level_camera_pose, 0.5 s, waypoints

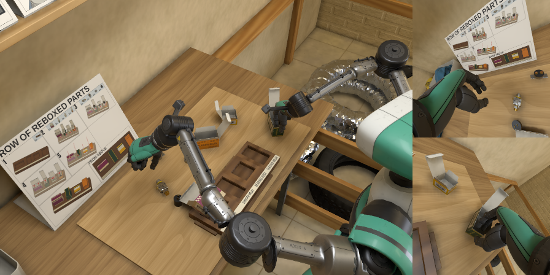R 266 1084 1069, 0 100 -1, -12 1 99, 20, tips 15 29 124, 23 64 126, 6 64 125, -10 40 66, -21 39 60. L -167 958 784, 1 100 1, 99 -1 -16, 16, tips 15 -31 125, 24 -62 125, 6 -62 125, -10 -40 66, -21 -39 60. Base. Camera 2009, 0 73 68, 100 0 0
R567771517500600499488501599020t500500500i500500500m500500500r500500500l500500500 L458739446501600501599499484016t500500500i500500500m500500500r500500500l500500500 B500500500

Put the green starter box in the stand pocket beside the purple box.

R567773517500600500489500599010t500505500i500494500m500495500l501500500 L458739446501600501599499484015t500500499l501500499
